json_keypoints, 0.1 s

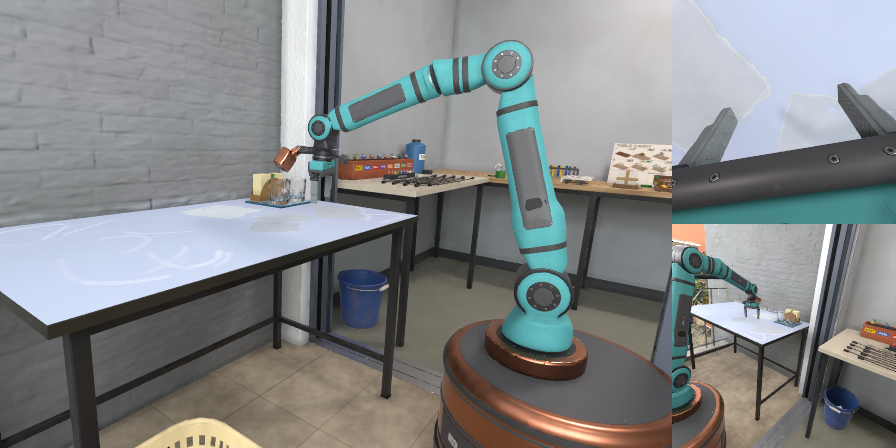R 748 61 827, 4 -5 -100, -18 98 -5, 107. Base. Camera 30 1199 1015, 49 -85 -20, -86 -51 4
{"arm": {"points": [742.6, 66.9, 947.0, 759.3, -1.2, 830.6, 736.1, 123.8, 823.8]}, "base": [0.0, 0.0, 0.000]}

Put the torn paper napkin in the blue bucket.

{"arm": {"points": [776.0, 126.6, 938.7, 797.2, 62.9, 820.6, 759.9, 184.5, 816.9]}, "base": [-0.1, -0.2, 0.000]}
